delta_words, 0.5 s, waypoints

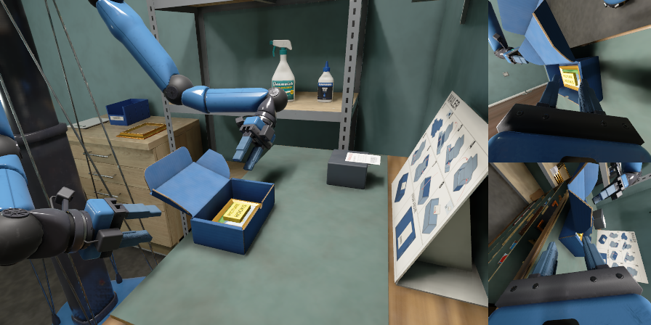R -211 336 500, 60 41 69, 43 -89 16, 49. L -17 318 756, -46 62 -64, 56 76 33, 38. Base. Camera 1320, -2 39 92, 100 5 0

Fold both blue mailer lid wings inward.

R left 12 down 8 away 16 tipaway 16 cw 5 tipright 6 close 14 L left 37 down 8 away 52 tipnear 11 ccw 28 tipleft 24
